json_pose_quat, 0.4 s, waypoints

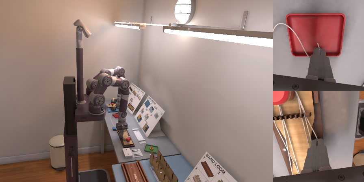R 286 -129 38, 0 0 -100, -100 -9 0, 0. L 368 303 40, 0 0 -100, 100 9 0, 0. Base. Camera -86 -1591 992, 30 90 -32, 95 -29 7
{"right": {"position": [0.286, -0.129, 0.038], "rotation": [0.002, -0.739, 0.674, -0.001], "gripper": 0.000}, "left": {"position": [0.368, 0.303, 0.040], "rotation": [0.001, -0.674, -0.738, 0.002], "gripper": 0.000}, "base": [0.000, 0.000, 0.000]}

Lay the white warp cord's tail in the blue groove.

{"right": {"rotation": [0.006, -0.739, 0.674, -0.003], "gripper": 0.014}, "left": {"position": [0.368, 0.304, 0.040], "gripper": 0.014}}
